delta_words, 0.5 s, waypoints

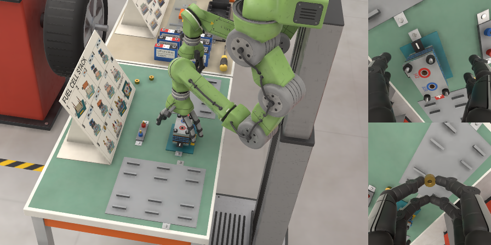R 79 1173 1558, 0 100 0, 89 0 45, 14, tips 18 -14 146, 18 16 146, -18 6 143, -18 -6 143. L 41 1223 1310, 0 100 0, -83 0 56, 126, tips 18 74 146, 18 -73 147, -18 -80 144, -18 74 147. Base. Camera 1296, 3 67 74, 100 -5 0

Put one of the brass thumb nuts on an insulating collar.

R right 3 down 3 near 74 tipaway 1 ccw 37 close 14t500512495i500482492m500494497r500506497 L left 62 up 27 near 39 tipleft 2 close 27t500484500i500518500m500525503r500482500 B500500500
